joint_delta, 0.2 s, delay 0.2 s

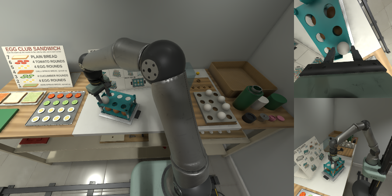R joints -24 29 26 89 -14 65 -2, 440 371 141, 0 -1 -100, -82 57 0, 51. Torso joints 479. Base. Head -2 49. Camera 10 147 627, 65 -3 -76, -4 -100 0

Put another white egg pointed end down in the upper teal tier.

R568422503566534503437500 E499500
